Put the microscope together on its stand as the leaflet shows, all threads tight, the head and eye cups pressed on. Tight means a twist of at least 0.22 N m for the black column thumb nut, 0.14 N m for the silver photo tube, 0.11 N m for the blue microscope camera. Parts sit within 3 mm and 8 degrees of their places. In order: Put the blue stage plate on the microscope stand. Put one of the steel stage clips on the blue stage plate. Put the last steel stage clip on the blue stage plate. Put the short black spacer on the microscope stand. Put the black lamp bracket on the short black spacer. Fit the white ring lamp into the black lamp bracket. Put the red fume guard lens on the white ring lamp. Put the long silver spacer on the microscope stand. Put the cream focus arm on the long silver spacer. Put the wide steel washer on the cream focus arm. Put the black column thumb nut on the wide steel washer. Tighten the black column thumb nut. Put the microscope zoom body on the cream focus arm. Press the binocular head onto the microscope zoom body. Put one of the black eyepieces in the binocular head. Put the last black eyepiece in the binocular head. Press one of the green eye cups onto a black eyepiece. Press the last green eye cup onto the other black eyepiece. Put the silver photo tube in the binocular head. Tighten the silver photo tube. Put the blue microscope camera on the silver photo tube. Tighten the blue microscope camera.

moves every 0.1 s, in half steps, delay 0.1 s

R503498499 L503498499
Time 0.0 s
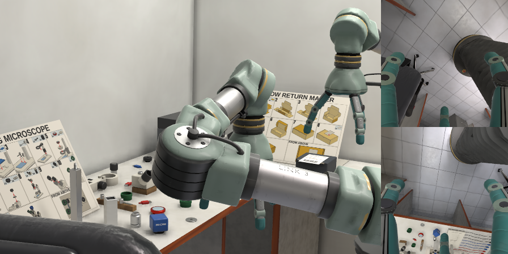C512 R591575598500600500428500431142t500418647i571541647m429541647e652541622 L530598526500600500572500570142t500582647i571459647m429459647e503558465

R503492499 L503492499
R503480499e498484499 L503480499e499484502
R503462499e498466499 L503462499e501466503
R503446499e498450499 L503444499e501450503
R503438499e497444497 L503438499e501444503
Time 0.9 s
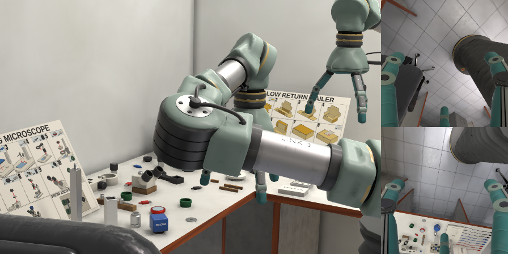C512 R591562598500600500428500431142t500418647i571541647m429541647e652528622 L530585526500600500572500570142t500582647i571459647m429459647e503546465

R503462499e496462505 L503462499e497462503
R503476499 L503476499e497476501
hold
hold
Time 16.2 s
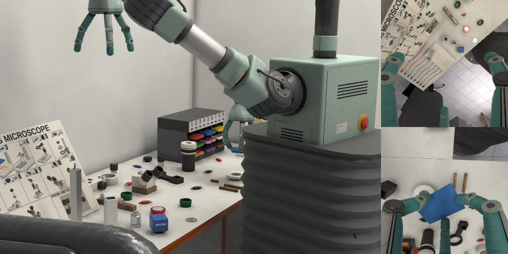C512 R543625760496600493416493447051t500466646i527516646m470519647e612571787 L445533651501600499570500571142t500582647i571459647m429459647e479504597

hold
B500500502
B501501509
B501503518
B501505528
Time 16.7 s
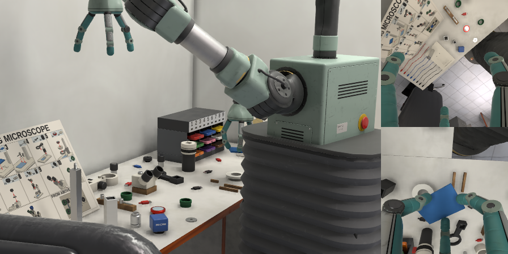C512 R541625760496600493417493445051t500466646i527516646m470519647e611571787 L445533649500600499569500572142t500582647i571459647m429459647e479504596

B502507538
B503508547
B503510555
B503511562
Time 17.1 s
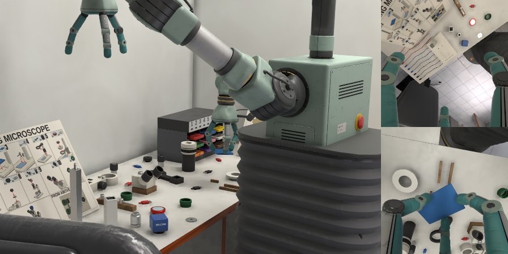C512 R526625751497600493423493436051t500466646i527516646m470519647e594571786 L443533630501600499560500580142t500582647i571459647m429459647e483504583

B503512569
B503512575
B503514579
B504514583
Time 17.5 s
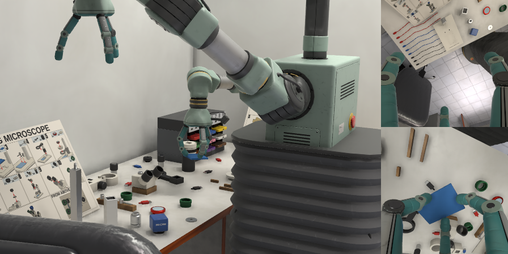C512 R503625733499600492438493422051t500466646i527516646m470519647e564571781 L446533597501600499543500590142t500582647i571459647m429459647e494504560

B504515585
B504515586
B504515584
B504514583
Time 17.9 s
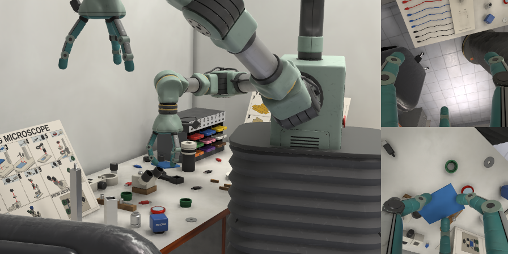C512 R481625704501600492459493409051t500466646i527516646m470519647e528571766 L458533559501600500519500598142t500582647i571459647m429459647e514504535

B504514581
B503513577
B503512571
B503511565
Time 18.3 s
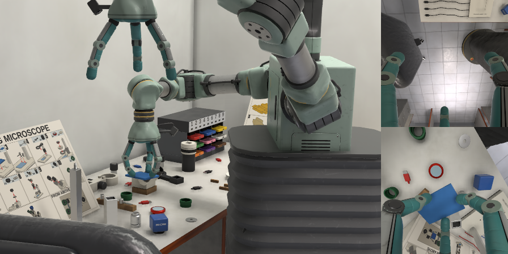C512 R467625674502600493480493402051t500466646i527516646m470519647e499571745 L478533527501600500497500600142t500582647i571459647m429459647e538504516

B503510559
B503509551
B502507542
B502506533
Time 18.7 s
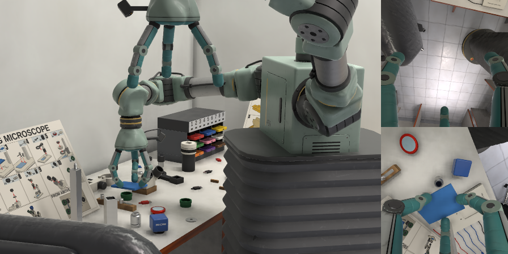C512 R461625651504600493497493400051t500466646i527516646m470519647e480571724 L496533508501600500480500598142t500582647i571459647m429459647e558504506

B501504523
B501502513
hold
hold
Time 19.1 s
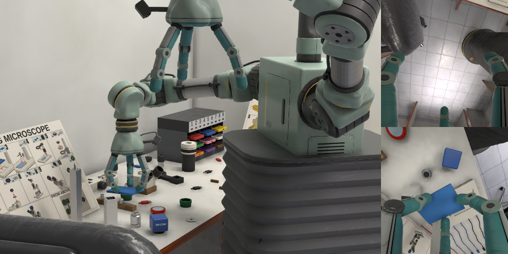C512 R460625642504600493503493400051t500466646i527516646m470519647e473571715 L504533501501600500475500597142t500582647i571459647m429459647e567504503

hold
hold
hold
R497504480
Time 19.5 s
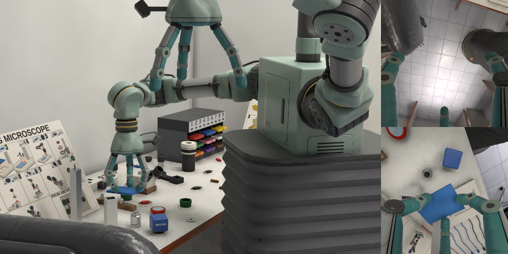C512 R460625642504600493502493400051t500466646i527516646m470519647e473571715 L503533502501600500475500597142t500582647i571459647m429459647e567504503

R493514457498502499500
R488522427498504499500
R485528408496506499500
R482534398496506499500
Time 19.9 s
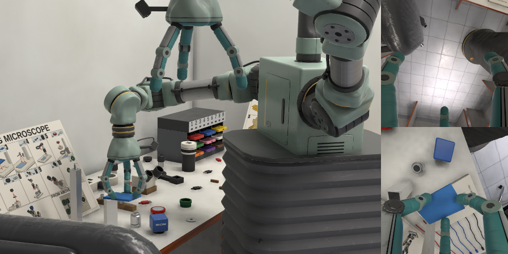C512 R459628634504600492501492400051t500466646i527516646m470519647e471573709 L504533502501600500475500597142t500582647i571459647m429459647e567504503

R483542401496506499500
R484548416
R488550437
R491546462
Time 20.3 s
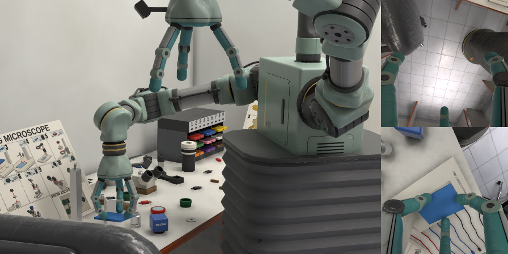C512 R455636616506599491498491400051t500466646i527516646m470519647e469579692 L503533502501600500475500597142t500582647i571459647m429459647e567504503

R498540482
R500524494
hold
hold
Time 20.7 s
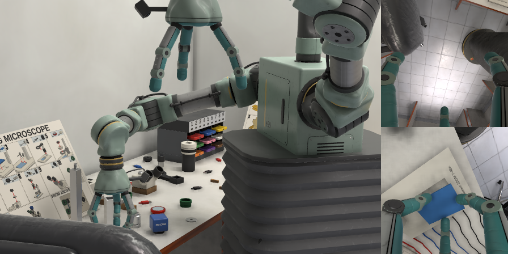C512 R455643612505599491498491400051t500466646i526516646m470519647e469584686 L503533502501600500475500597142t500582647i571459647m429459647e567504503

hold
R499514504
R498530506497498501500
R498536506
R500528506
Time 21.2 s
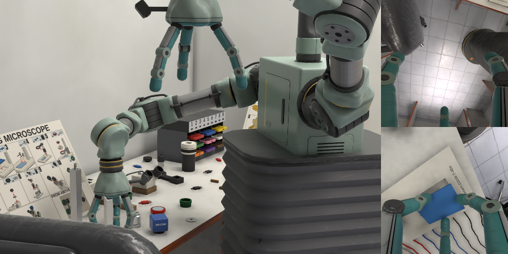C512 R454645612505599490498490400051t500466646i526516646m470519647e470585686 L504533502501600500475500597142t500582647i571459647m429459647e567504503

R499516504499498502500
R500510504
R502504505
R504500506503500499500
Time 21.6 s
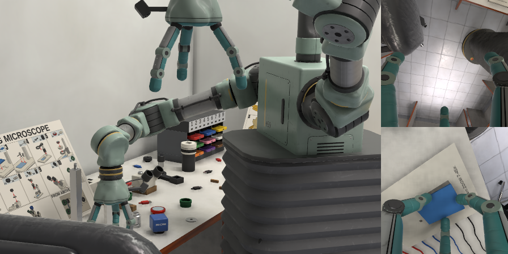C512 R454649613505599490499490401051t500466646i526515646m470519647e471588687 L503533502501600500475500597142t500582647i571459647m429459647e567504503

R504498506505500498500
R501498503508500497500
R499500502508500497500
R497500501508500497500
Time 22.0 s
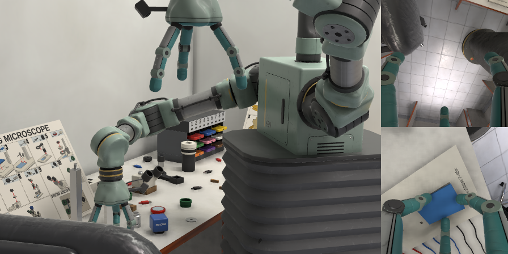C512 R454650613506600492499492400051t500467646i527515646m470519647e471587686 L504533502501600500475500597142t500582647i571459647m429459647e567504503

hold
R499498502
R499498502502500501500t500516494i482490492m522485490
Rt500502499i498499499m506495498
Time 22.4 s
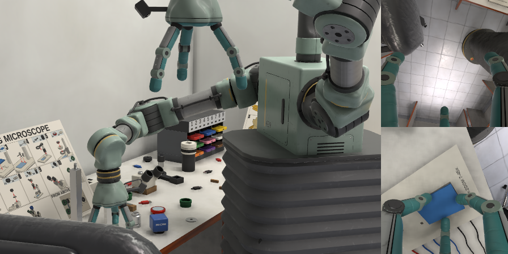C512 R454650613507600496499496400051t500466646i527515646m470519647e470586683 L504533502501600500475500597142t500582647i571459647m429459647e567504503

Rt500492500i509505501m494501500
R499498504t500490501i511507501m492502500
Rt500489501i512507501m490503500
R501494503t500496500i506503500m495502500
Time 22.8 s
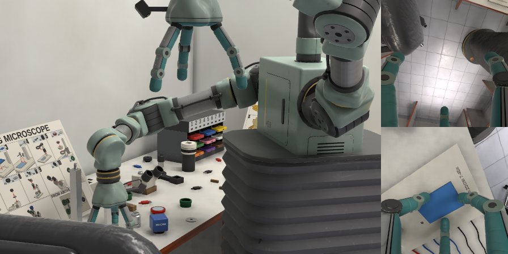C512 R453650613507600497499497400060t500461646i532518646m467519646e470586683 L504533502501600500475500597142t500582647i571459647m429459647e567504503

R502488501i502501500
R502484501
R502486501i499500500
hold
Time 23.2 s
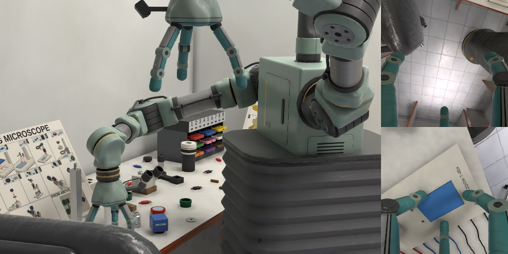C512 R453649613507600496499496400071t500457646i538522647m462521646e470585683 L504533502501600500475500597142t500582647i571459647m429459647e567504503

hold
hold
R502482505499492502500t500504500i496498500m504498500
R501466509497482501500t500512500i490494500m510494500
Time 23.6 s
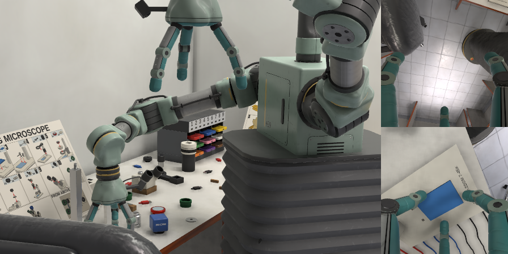C512 R453648613507600496500496400071t500457646i537522647m462521646e470585683 L504533502501600500475500597142t500582647i571459647m429459647e567504503

R500454515497470501500i490494500m510494500
R503454520497462501500t500512500i489494500m510494500
R501458524499456502500t500512500i489494500m510494500
R502462529499454504500t500503499i496498499m504498499
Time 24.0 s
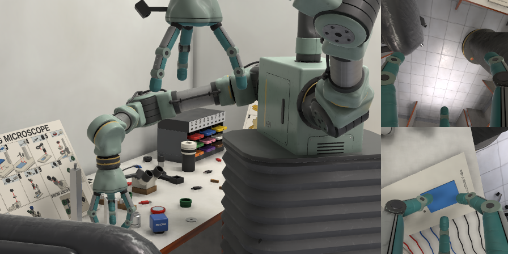C512 R453641616507600496518495402044t500471646i526515647m473515647e468580686 L504533502501600500475500597142t500582647i571459647m429459647e567504503

R500466532497454503500t500510497i487492495m514493495
R501468535497454503500t500501500i499499500m502499500
R501472537497456501500t500509498i489494496m510494496
R500474539499456502500t500499502i502501503m498501503
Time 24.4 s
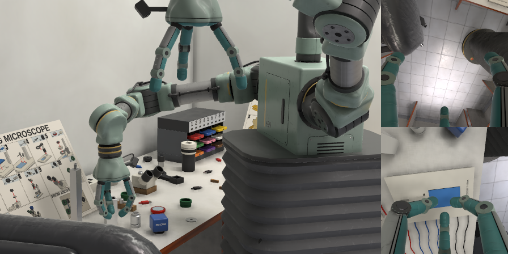C512 R453636621506600496546494411026t500478645i518510645m482510645e468574691 L504533502501600500475500597142t500582647i571459647m429459647e567504503

R500474539499456502500t500504499i494497498m505497498
R499474540499454502500t500510495i487492493m513492493
R501478541497454501500t500498501i503502501m497502501
R500480543497454501500
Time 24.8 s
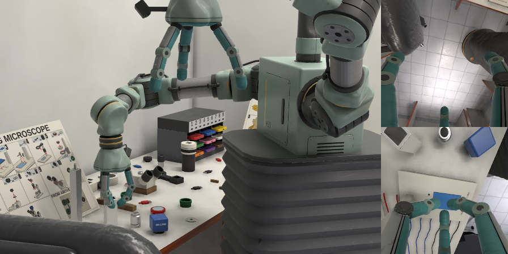C512 R453631628505600497569494427007t500486643i509505642m491505641e468569697 L504533502501600500475500597142t500582647i571459647m429459647e567504503

R500484543497454503500i511506505
R500484545499456504500
R500486543499456502500
R501486546499456502500
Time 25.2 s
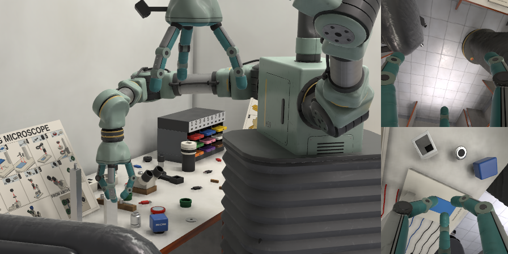C512 R452629635504600497586495450027t500478647i519511646m481511646e469565704 L504533502501600500475500597142t500582647i571459647m429459647e567504503

R501488546499454502500
R499488547499454502500
R499488547499454502500
R499488547499456502500
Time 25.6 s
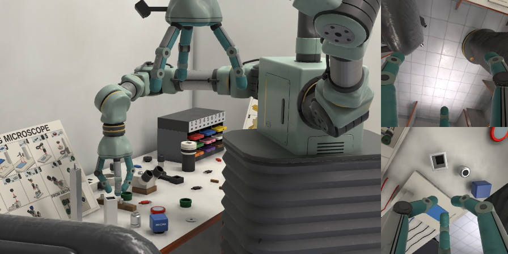C512 R452627643504600498597496476028t500478647i519511646m481511646e471561711 L504533502501600500475500597142t500582647i571459647m429459647e567504503

R498488544499456502500
R498490544499456502500
R500492545497454501500
R501494546497454501500
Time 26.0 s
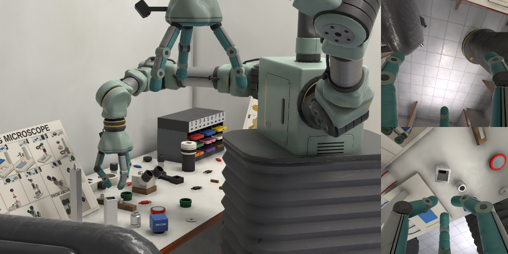C512 R451625651503600498600497504028t500478647i519511646m481511646e473558717 L504533502501600500475500597142t500582647i571459647m429459647e567504503

R501494546499454502500
R500494545499454502500
R500496545499456502500
R500498543499456502500
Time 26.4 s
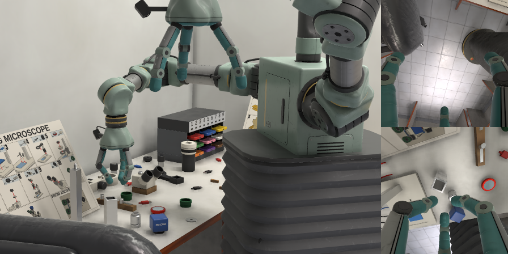C512 R451625659503600498595498532028t500478647i519511646m481511646e476556724 L504533502501600500475500597142t500582647i571459647m429459647e567504503

R500498543499456502500
R500498545499454502500
R499500547499454502500
R497500546499454502500
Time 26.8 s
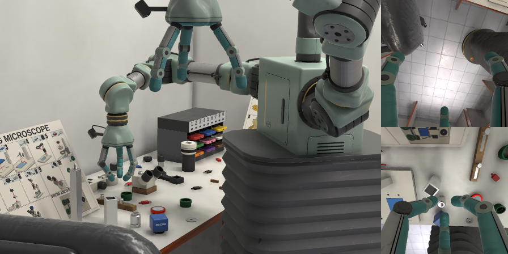C512 R451625667502600499582499557028t500478647i519511646m481511646e480554729 L503533502501600500475500597142t500582647i571459647m429459647e567504503

R498502544499454502500
R500506545501456503500
R500508543501456503500
R500508543502454501500
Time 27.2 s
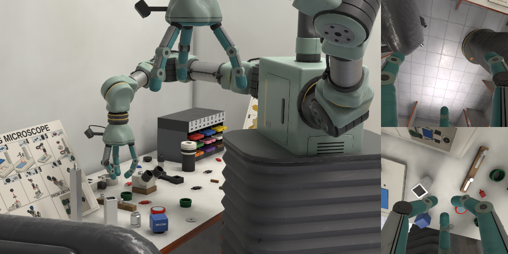C512 R450626675501600499563500578028t500478647i519511646m481511646e483553735 L503533502501600500475500597142t500582647i571459647m429459647e567504503

R500508543500454500500
R500510543500454500500
R501514541499456502500
R499516540499456502500
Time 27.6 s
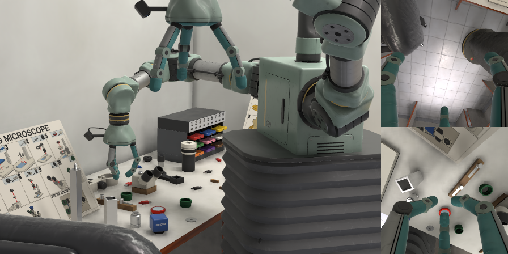C512 R450628682501600500538500592028t500478647i519511646m481511646e487553739 L503533502501600500475500597142t500582647i571459647m429459647e567504503

R500522539499454502500
R499524536499454502500
R500530532501454503500
R502532529502456501500
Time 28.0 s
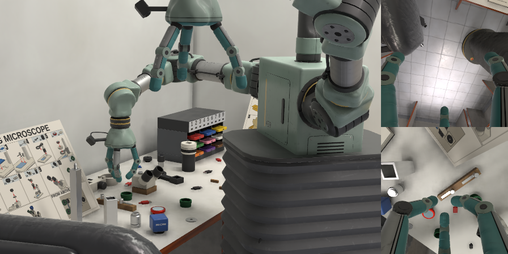C512 R449632689501600499511501599028t500478647i519511646m481511646e490554743 L503533502501600500475500597142t500582647i571459647m429459647e567504503

R502534522502456501500
R502534516500458500500
R501524509499470502500
hold
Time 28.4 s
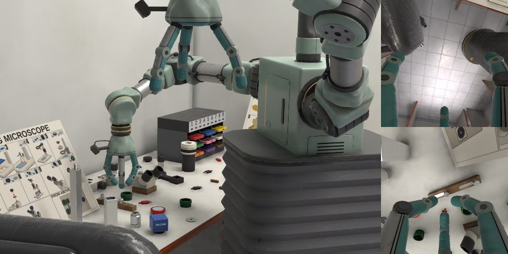C512 R449639693501600500484500599028t500478647i519511646m481511646e491556744 L503533502501600500475500597142t500582647i571459647m429459647e567504503

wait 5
R503498499
hold
hold
hold
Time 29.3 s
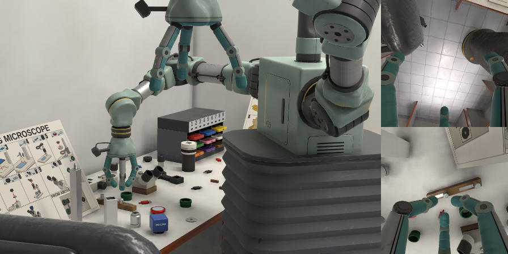C512 R449640693500600500480500598028t500478647i519511646m481511646e492557744 L503533502501600500475500597142t500582647i571459647m429459647e567504503

R500518500
R499538502
R500548504
R502544505
R502536505
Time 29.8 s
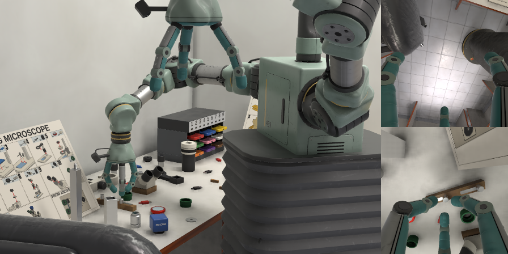C512 R449645693500600500480500598028t500478647i519511646m481511646e491559744 L503533502501600500475500597142t500582647i571459647m429459647e567504503

R503528503t500504500i497498500m503498500e491510490
R502516501t500505500i496498500
Rt500505500m503498500
R500498500t500505500i496498500m503498500
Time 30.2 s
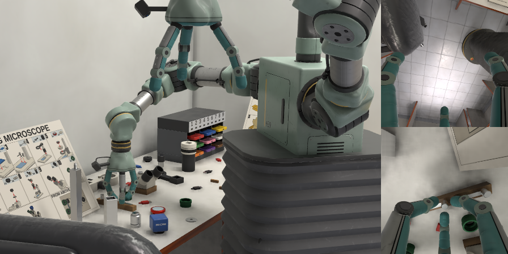C512 R449651694500600500480500598023t500481647i517510646m483510646e490562743 L503533502501600500475500597142t500582647i571459647m429459647e567504503

Rt500505500i496498500m503498500
Rt500505500i496498500m504498500
Rt500505500i496498500m504498500
Rt500505500i496498500m504498500
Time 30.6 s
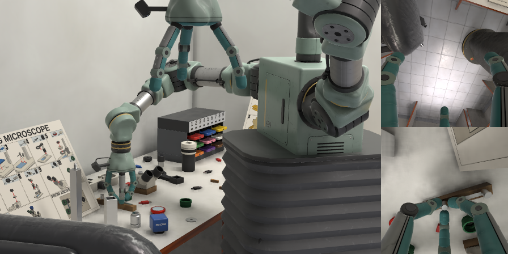C512 R449651694500600500480500598014t500487647i513507646m486508646e490562743 L503533502501600500475500597142t500582647i571459647m429459647e567504503

R502498501t500500499i498499500m504498500
Rt500503498i496498498m503498498
Rt500507496i492495495m507496495
R501492503t500511495i488493492m511494493
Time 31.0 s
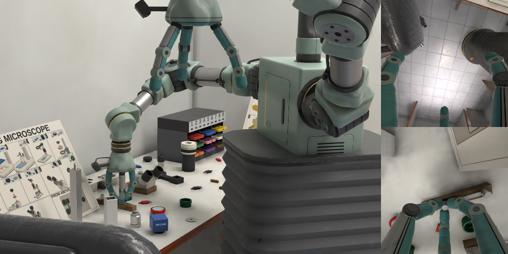C512 R449651694500600500480500598010t500488647i511507647m488507647e490562743 L503533502501600500475500597142t500582647i571459647m429459647e567504503

R501484503
R501472503m511494494
R502468501
R504474501
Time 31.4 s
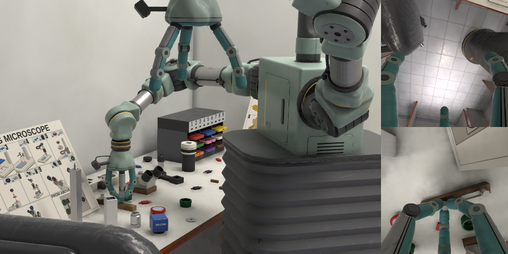C512 R448649694500600500480500598008t500490646i510506646m489506646e490561743 L503533502501600500475500597142t500582647i571459647m429459647e567504503

hold
R502494501
hold
hold
R510488485503500499500
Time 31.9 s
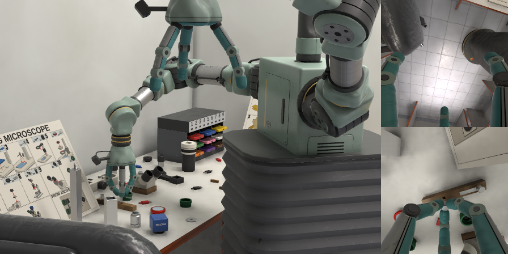C512 R449646694500600500480500598008t500490646i510507646m489507646e491559744 L503533502501600500475500597142t500582647i571459647m429459647e567504503

R522478466504500500500
R546468443506500500500
R568462430508500501500
R583458421510500502500
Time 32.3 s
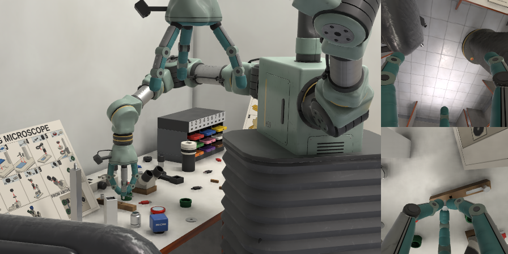C512 R452644689500600502481498598008t500490646i510507646m489507646e489558742 L503533502501600500475500597142t500582647i571459647m429459647e567504503

R591456417512500503500
R591454416510500502500
R590452413510500502500
R584454413511500500500i490492494
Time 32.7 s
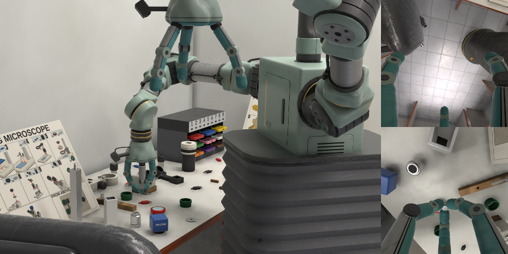C512 R467636675498600508480491598008t500490646i510507646m489507646e483555735 L504533502501600500475500597142t500582647i571459647m429459647e567504503

R579456409511500500500
R569458400511500500500e440478369
R557462393511500500500e445478356
R533468384511498500500
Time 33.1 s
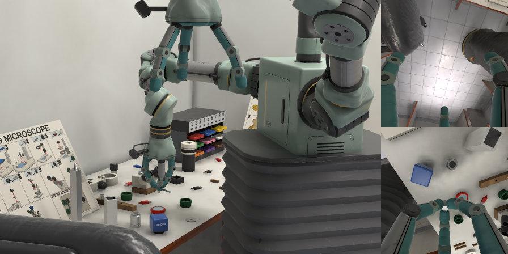C512 R481628658497599515481485597008t500490646i510506646m489507646e473551716 L503533502501600500475500597142t500582647i571459647m429459647e567504503

R504478381510498502500
R467490386510500502500
R438504400510500502500
R413516421508500501500
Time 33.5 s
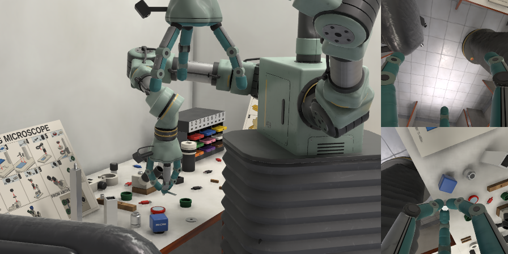C512 R483624637496597522480478595008t500490646i510506646m489507646e466548689 L504533502501600500475500597142t500582647i571459647m429459647e567504503

R398526438
R390532452502500501500
R387536460
R388542469
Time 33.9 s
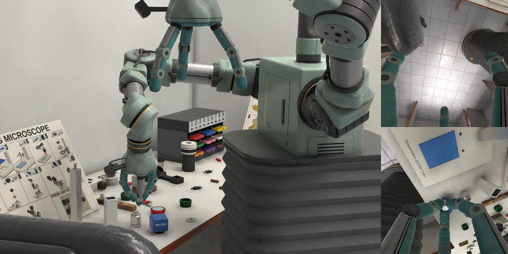C512 R466628624497596526480473594008t500490646i510506646m489507646e466549675 L503533502501600500475500597142t500582647i571459647m429459647e567504503

R390544474
R401542483
R417538487
R439534491
